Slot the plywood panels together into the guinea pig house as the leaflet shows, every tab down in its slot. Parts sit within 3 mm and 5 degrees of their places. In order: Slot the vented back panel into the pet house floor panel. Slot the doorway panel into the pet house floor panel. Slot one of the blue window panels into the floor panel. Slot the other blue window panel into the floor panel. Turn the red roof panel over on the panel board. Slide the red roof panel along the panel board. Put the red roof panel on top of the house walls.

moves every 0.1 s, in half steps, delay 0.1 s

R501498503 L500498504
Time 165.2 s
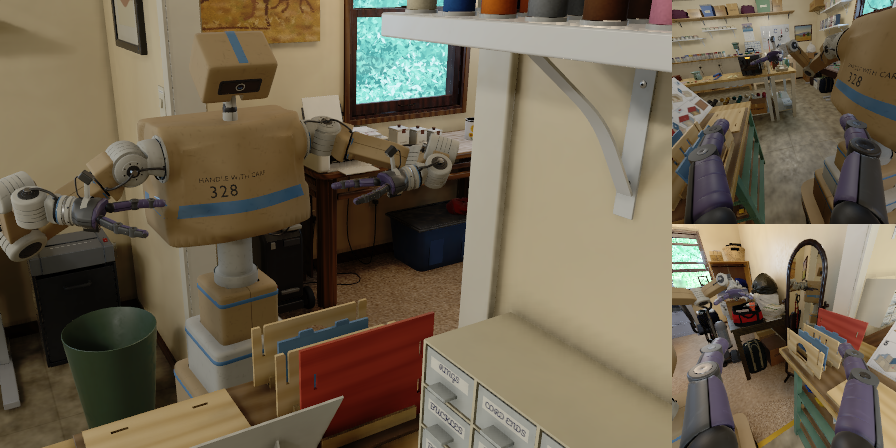C521 R406611557599510503502508400126t500426646i500574647e317636596 L507616614407513465465505594126t500575646i500426647e559619694

R500492504 L500494504
R498480503e506488494 L499482502e496490491
R498466503e509474491 L499466502e493476487
R501452503e509462491 L498452503e493464487
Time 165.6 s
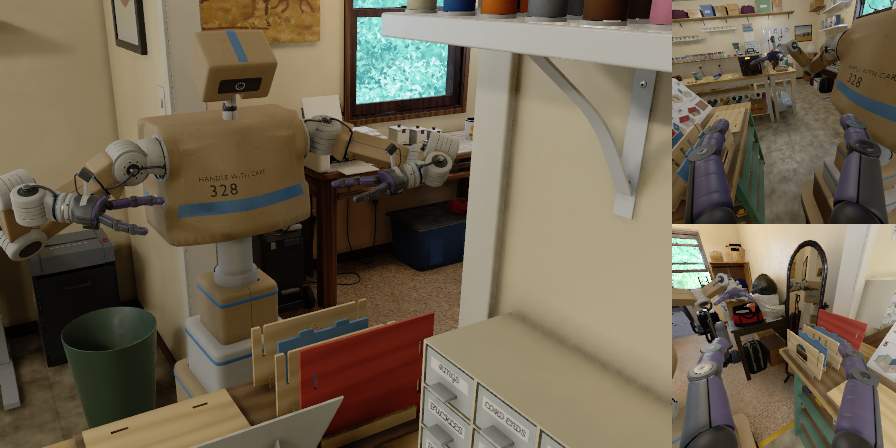C521 R406607557599510503502508400126t500426646i500574647e318634595 L507613614407513465465505594126t500575646i500426647e559617693

R501442503e509454489 L498442503e494456485
R500444504e506454490 L500444504e496454486
R499450502e504456493 L501450503e496456491
R501458503e504460497 L499458502e497460494
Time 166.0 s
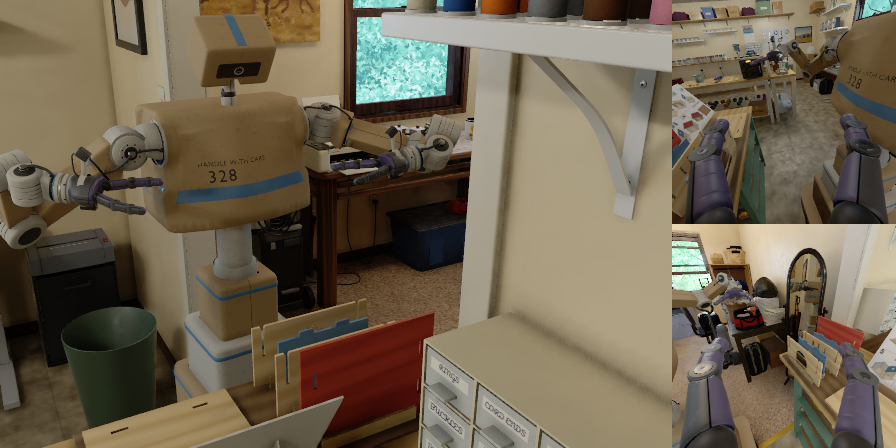C521 R406598557599510503502508400126t500426646i500574647e319627594 L507603615407513465465505594126t500575646i500426647e558611692

R501456503e505458496 L498456503e496460491
R500456504e504460497 L500456504e495460493
R498454503e504458497 L500454504e497458494
R498454503e505458496 L499456502e497456494
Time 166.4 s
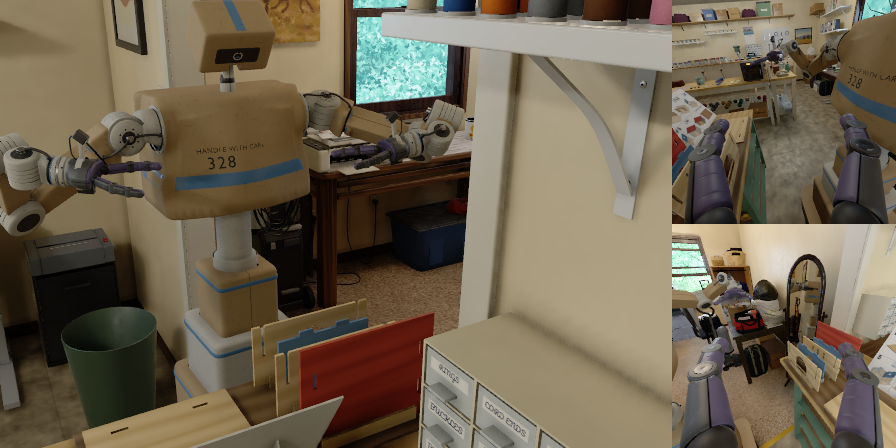C521 R406588557599510503502508400126t500426646i500574647e320617594 L507593615407513465465505594126t500575646i500426647e557601691

R501456503e505458496 L499456502e496458491
R501460503e504460497 L498460503e496462491
R501472503e503468502 L500474504e494470494
Re504484500
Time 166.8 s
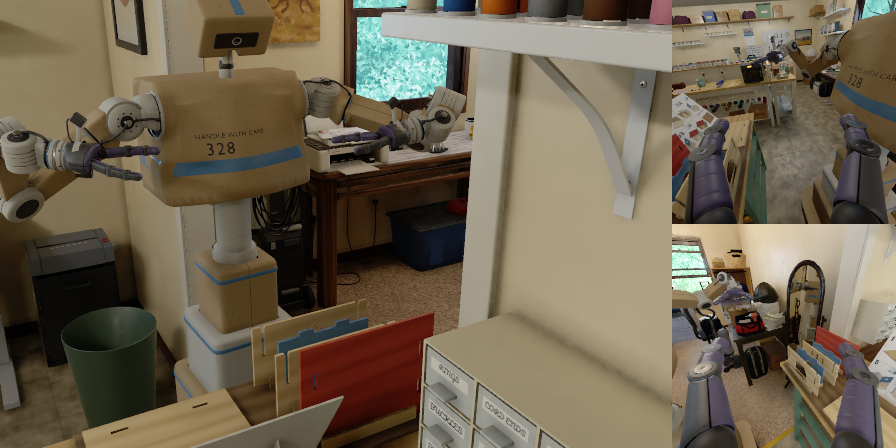C521 R406581556599510503502508400126t500426646i500574647e321610593 L506586614407513465465505594126t500575646i500426647e556594690

hold
hold
hold
L498494503
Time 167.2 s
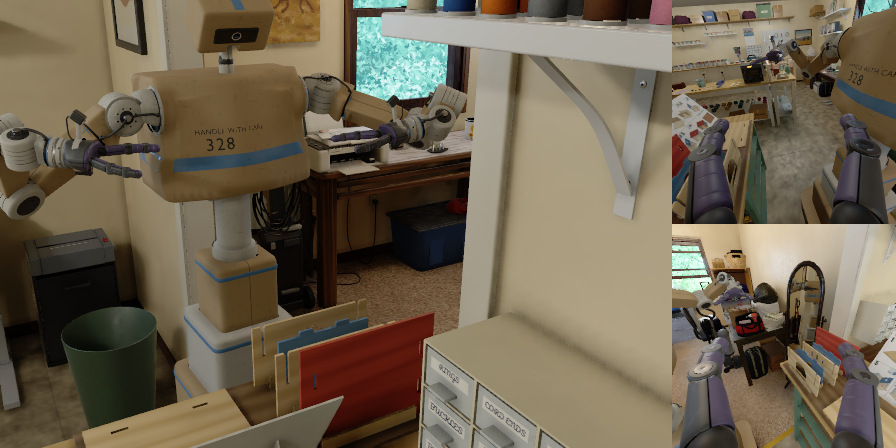C521 R406581556599510503502508400126t500426646i500574647e322609593 L507586614407513465465505594126t500575646i500426647e556593690

hold
B505496504
B512491511
B521485518
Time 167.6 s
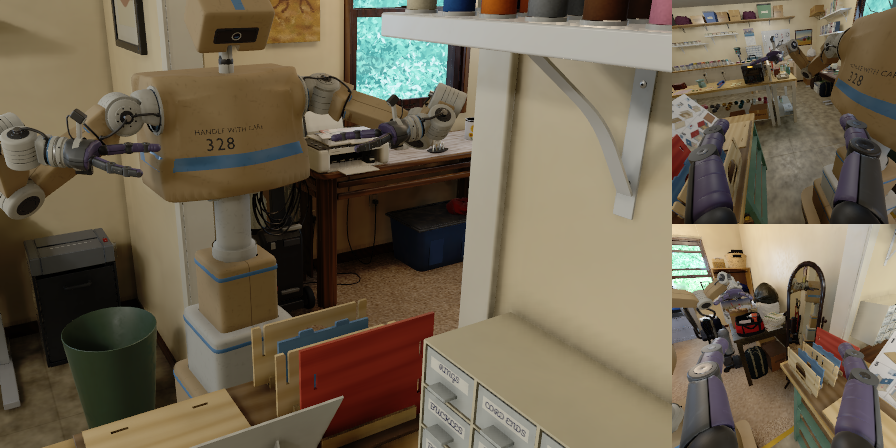C521 R407580556599510504503508400126t500426646i500574647e322609592 L507586614407513464465505593126t500575646i500426647e556593689

B529480524
B536475530
B541471535
B546468539
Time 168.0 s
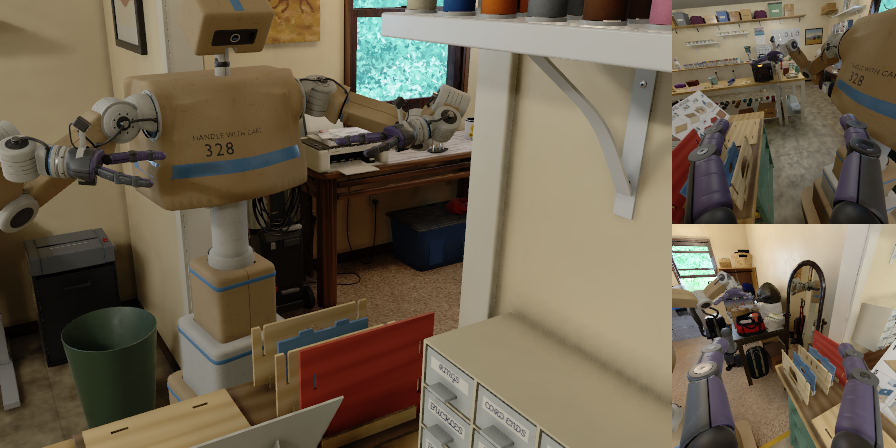C521 R417581536599510512512508401126t500426646i500574647e329609564 L512586603411513456457505590126t500575646i500426647e554593682

B548467540
B548467540
B546468539
B542471536
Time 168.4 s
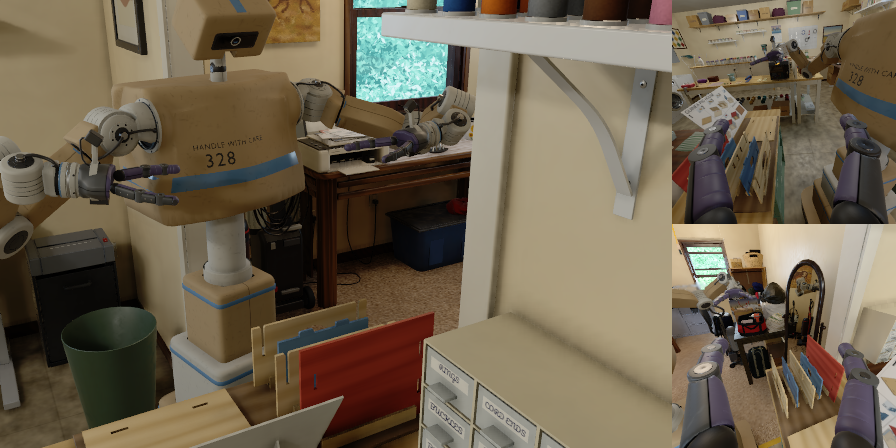C521 R433581511597510523523508403126t500426646i500574647e342609531 L519586589416513447447505585126t500575646i500426647e552593673

B538474532
B532478527
B525482521
B515489513
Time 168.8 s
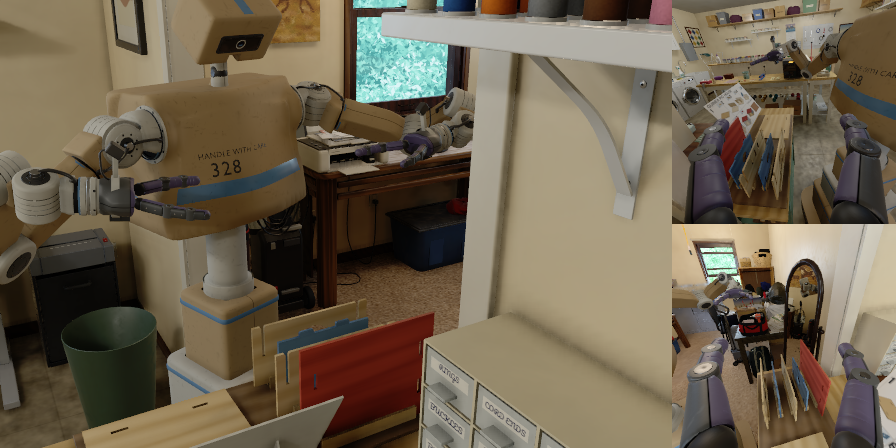C521 R445581497595510531530508405126t500426646i500574647e352609512 L525586581420513441441505580126t500575646i500426647e552593668

B507495506
hold
hold
hold
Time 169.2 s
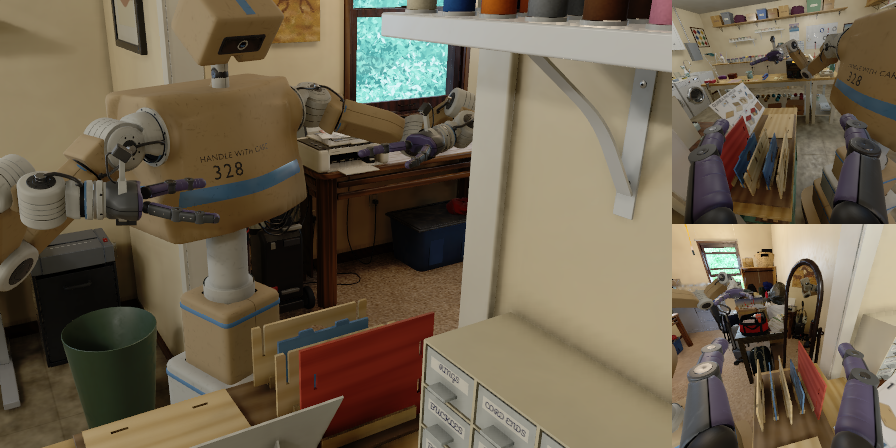C521 R447580495594510532531508405126t500426646i500574647e356609505 L526586580421513439439505579126t500575646i500426647e552593666

hold
hold
hold
hold
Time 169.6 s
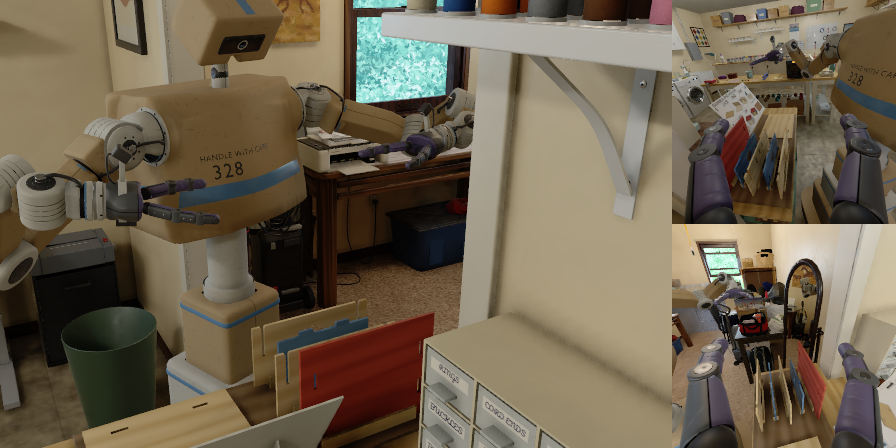C521 R447581494594510532531508405126t500426646i500574647e356609505 L526586579421513440440505580126t500575646i500426647e552593666

E498501
E482507
E453517
E418530
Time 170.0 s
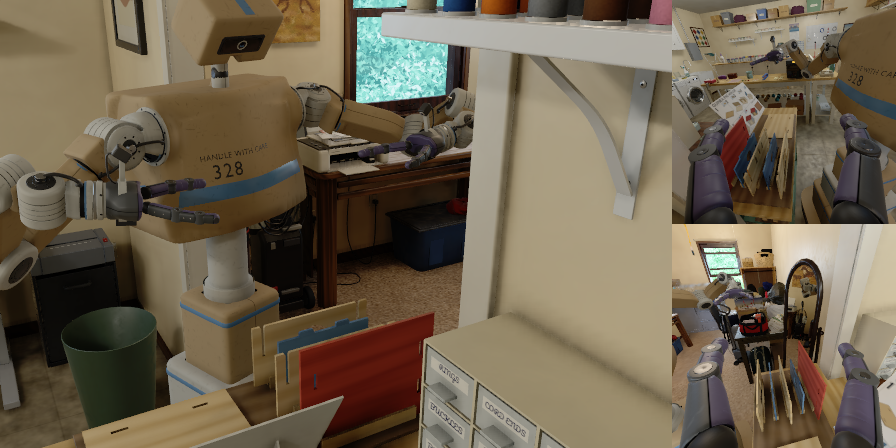C521 R447581495594510532531508405126t500426646i500574647e356609505 L526586579421513439440505579126t500575646i500426647e552593666

E390539
E380543
E390540
E417530
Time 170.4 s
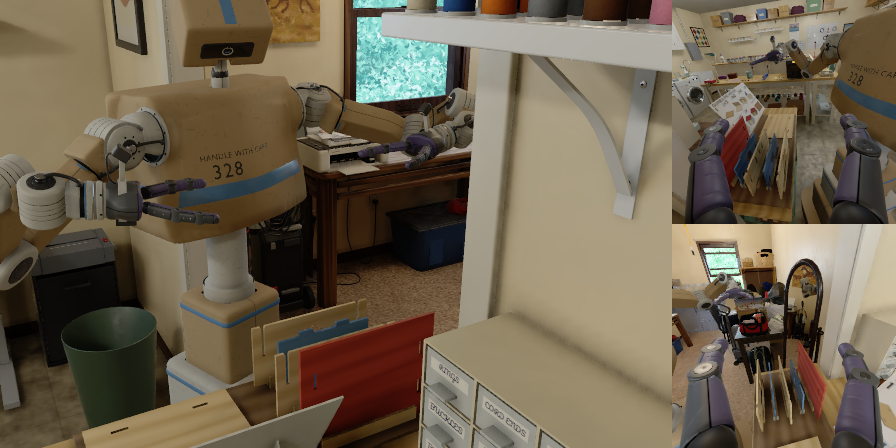C521 R447581495594510532531508405126t500426646i500574647e356609505 L526586579421513439440505580126t500575646i500426647e552593666

hold
hold
hold
hold
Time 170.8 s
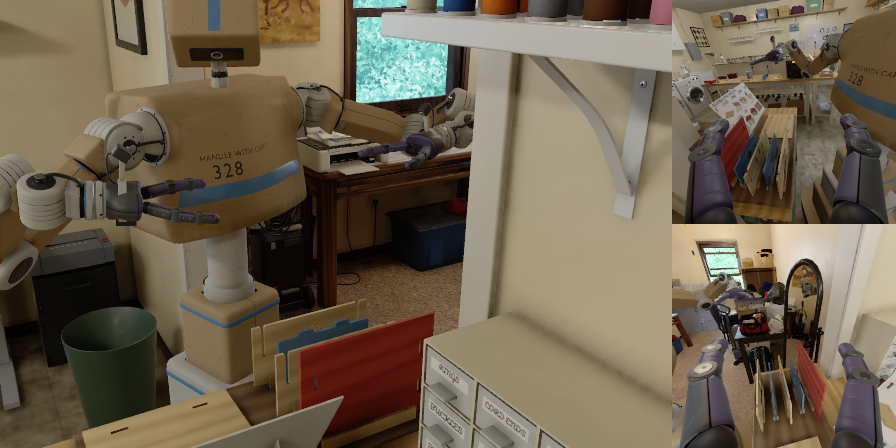C521 R447581495594510532531508405126t500426646i500574647e356609505 L526586579421513439440505580126t500575646i500426647e552593666

hold
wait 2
R504500502t500510500i500490500
R510502501t500512500i500488500e496494498
R516506500502498498500t500511500i500489500e498494498
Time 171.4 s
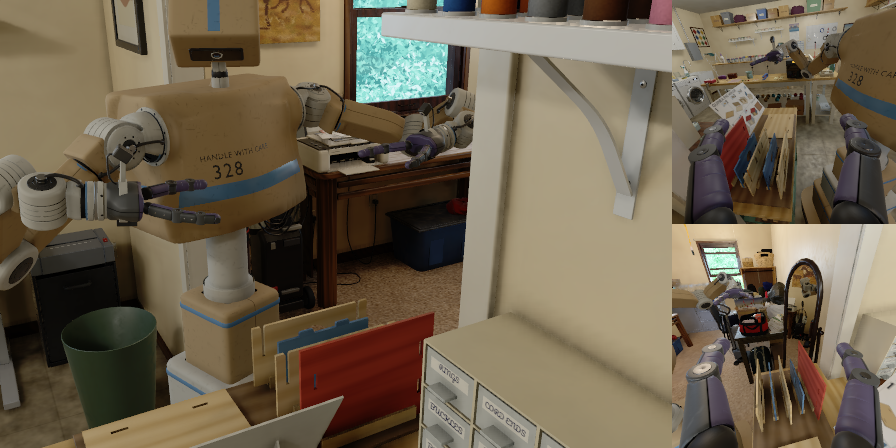C521 R448581494594510532531508405121t500431647i500568647e356609505 L526586579421513439440505579126t500575646i500426647e552593666

R520508498t500508499i500490499
R526510499502498498500t500506500i500489500
R530514500504498500500t500505500i500489500
R534514500504498500500t500506500i500488500
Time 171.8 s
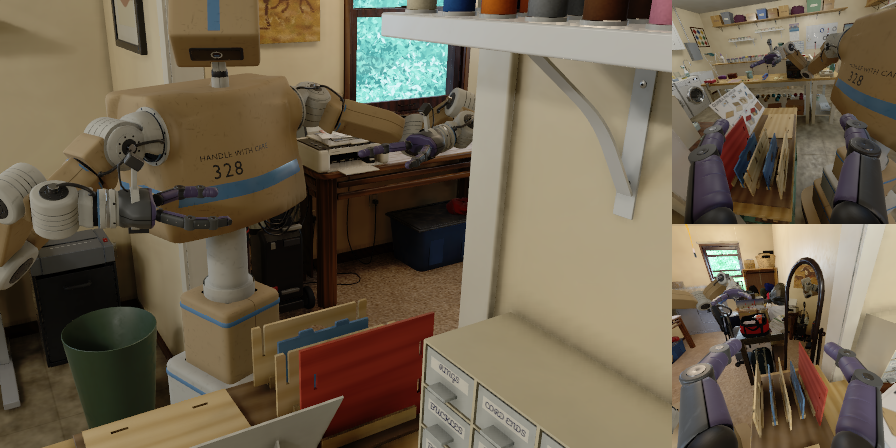C521 R453584494594509534533510406096t500442646i500554647e356609504 L526586579421513439440505579126t500575646i500426647e552593666

R536516502502498500500t500507500i500489500
R542520503502498500500t500508500i500489500
R546524505502498502500t500508500i500488500
R547526508502496504500t500508500i500488500
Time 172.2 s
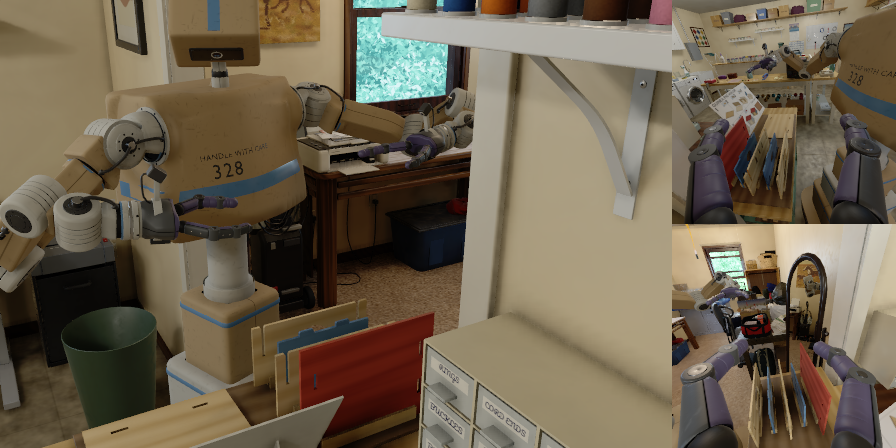C521 R461588494593509536535512407075t500450646i500542647e360609502 L526586579421513439440505579126t500575646i500426647e552593666

R549528510502496504500t500508500i500488500
R551532512502496504500t500508500i500488500
R553534514499496506500t500510500i500488500
R554538519499496508500t500512500i500489500
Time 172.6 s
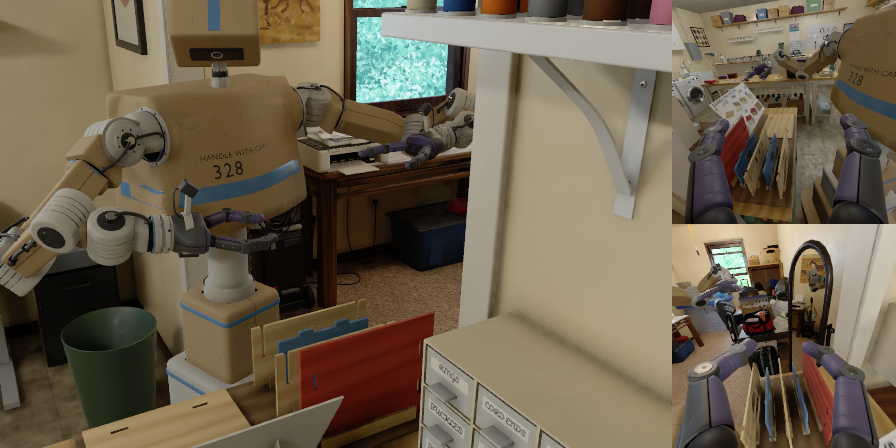C521 R472595495591511540538514409051t500460646i500528647e366609499 L526586579421513439440505579126t500575646i500426647e552593666

R554542521497496508500t500512500i500494500
R551544524495496509500t500512500i500495500
R551548526495496511500t500506500
R549550528493496511500t500507498i500487496
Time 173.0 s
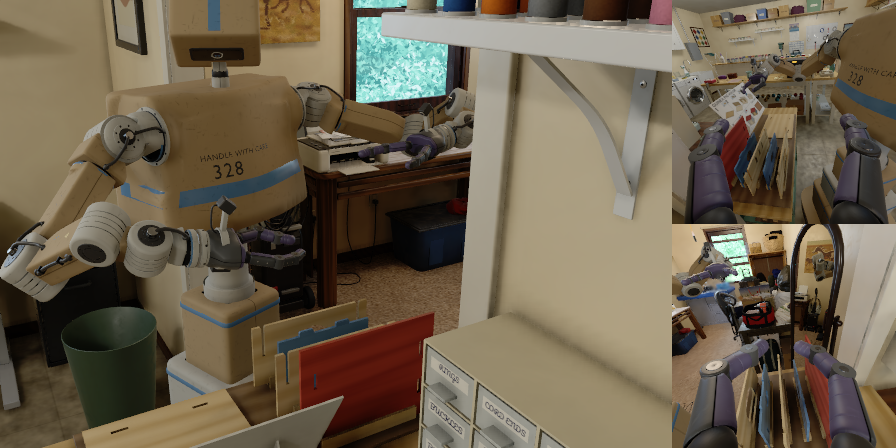C521 R483604499589517543540515410027t500475646i500519647e375611497 L526586579421513439440505579126t500575646i500426647e552593666

R545554528493494511500t500505500i500499500
R541556529490494513500t500507498i500491497
R537560529488494515500t500513496i500485493
R533560526486496514500t500500501i500505501
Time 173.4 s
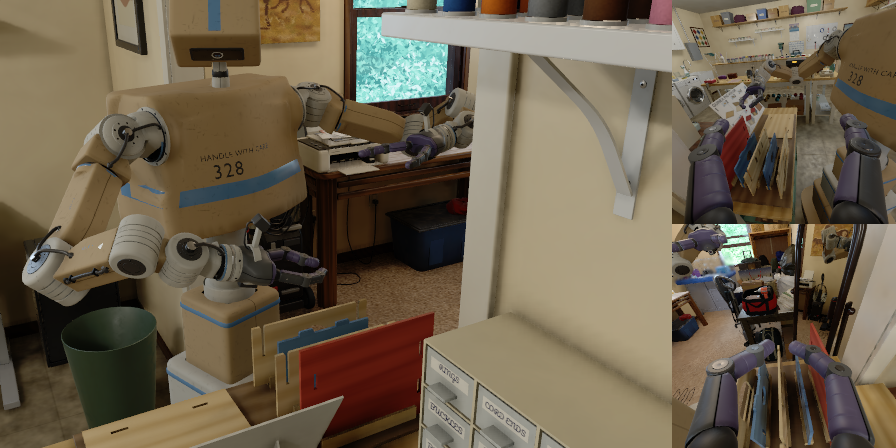C521 R494618506584529545544513411007t500484644i500508644e387613496 L526586579421513439440505579126t500575646i500426647e552593666

R527560523486496514500t500497502
R523560523486494512500
R520560520486494512500
R514560518486496512500
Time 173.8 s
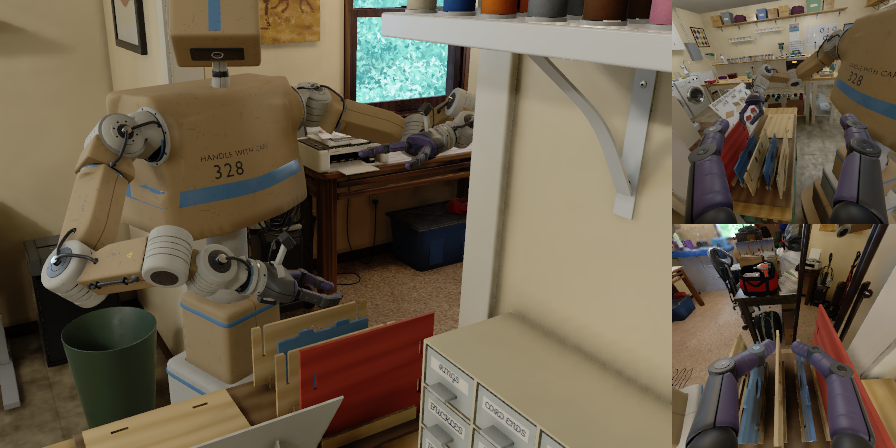C521 R499631510579540546546509412019t500482646i500517646e394614496 L527586580421513439440505579126t500575646i500426647e552593666

R510556515484496512500
R507552511484496512500
R505548509487496510500
R503542506489496509500
